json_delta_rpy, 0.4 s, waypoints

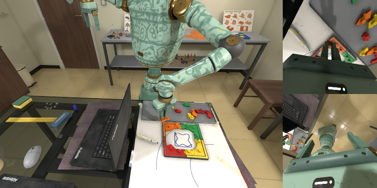R 386 -144 1207, 0 0 -100, 0 -100 0, 110. L 331 396 833, 0 0 -100, -97 24 0, 11. Base. Camera 734 708 1390, -49 -60 -63, -76 65 -3

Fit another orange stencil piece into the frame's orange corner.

{"right": {"position": {"x": -0.1, "y": 0.0, "z": 0.0}}, "left": {"position": {"x": 18.3, "y": 43.5, "z": -1.0}, "rotation": {"roll": -0.2, "pitch": -0.3, "yaw": 42.6}, "grip": 0.06}, "base": {"forward": 0.1, "left": 0.0, "turn_left": 0.0}}
